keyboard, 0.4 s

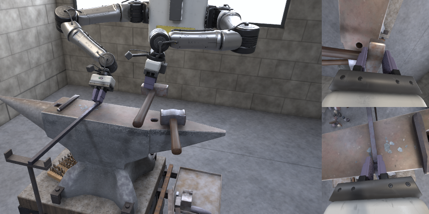R -253 469 972, -18 71 -68, -97 0 26, 14. L -28 370 925, -18 98 3, 17 0 99, 39. Base. Camera 914, 2 45 89, 100 -4 0

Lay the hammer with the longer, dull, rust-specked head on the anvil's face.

R> x13 L> a89 f12 s11 e2 j1 x10
